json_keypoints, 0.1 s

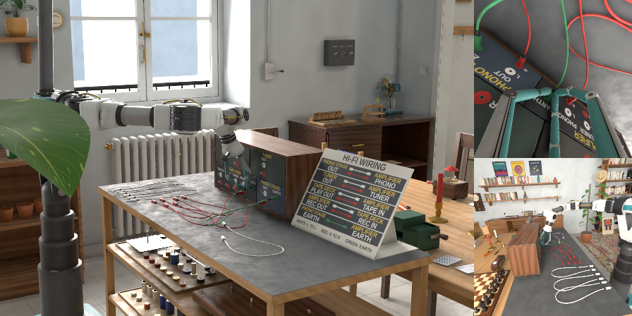R 640 -331 82, 36 -4 -93, -2 100 -5, 4, tips 0 -10 197, 5 6 197, -3 7 197. Base. Camera -820 -2287 700, 57 79 -20, 81 -59 0
{"arm": {"points": [596.5, -325.6, 193.7, 639.8, -342.7, 82.5, 639.5, -318.6, 81.2], "thumb": [0.0, -10.4, 197.4], "index": [4.7, 5.9, 196.7], "middle": [-2.7, 6.9, 197.3]}, "base": [0.0, 0.0, 0.000]}

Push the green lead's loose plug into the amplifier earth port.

{"arm": {"points": [600.1, -326.1, 194.7, 645.1, -364.1, 85.1, 644.1, -298.2, 81.6], "thumb": [0.0, 19.5, 184.2], "index": [-30.5, -16.6, 174.4], "middle": [30.0, -17.3, 175.3]}, "base": [0.2, 0.0, 0.000]}
